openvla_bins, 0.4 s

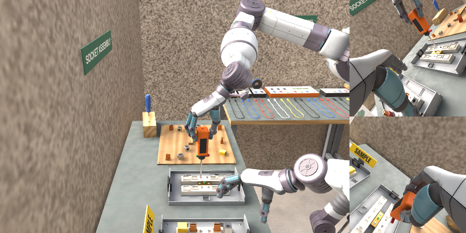R 105 70 1091, -3 91 42, -99 3 -12, 36, tips 21 29 153, 34 86 155, 9 86 155. L 212 273 899, -30 84 45, 80 47 -36, 119, tips 21 14 152, 30 -130 154, 6 -130 154. Base. Camera 1592, -1 -91 -41

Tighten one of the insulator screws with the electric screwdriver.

128 132 130 128 128 128 46 128 127 128 128 128 128 128 128 128 128 128 128 128 128 128 255 128 128 128 128 128 128 128 128 128 128 128 128
